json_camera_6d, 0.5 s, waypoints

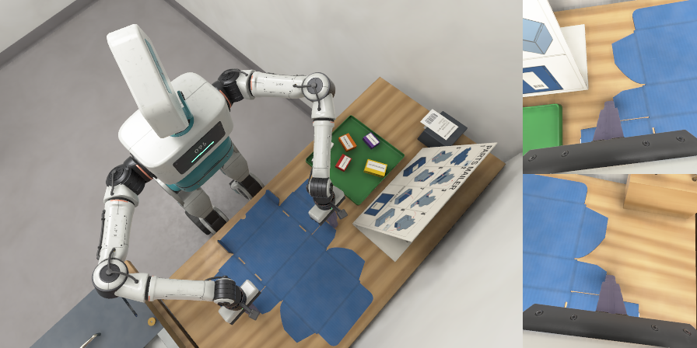R -21 470 1108, 32 55 77, -69 69 -21, 0. L 264 181 1192, 33 54 77, -69 70 -20, 0. Base. Camera 1212, -8 -35 -93
{"right": {"position": [-0.021, 0.470, 1.108], "rotation": [0.650, 0.467, -0.599, -0.690, 0.694, -0.207], "gripper": 0.000}, "left": {"position": [0.264, 0.181, 1.192], "rotation": [0.648, 0.466, -0.602, -0.687, 0.699, -0.198], "gripper": 0.000}, "base": [0.000, 0.000, 0.000]}

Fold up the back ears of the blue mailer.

{"right": {"position": [-0.017, 0.457, 1.089], "rotation": [0.642, 0.478, -0.599, -0.680, 0.716, -0.157], "gripper": 0.000}, "left": {"position": [0.259, 0.177, 1.169], "rotation": [0.660, 0.456, -0.598, -0.693, 0.676, -0.250], "gripper": 0.000}, "base": [0.000, 0.000, 0.000]}
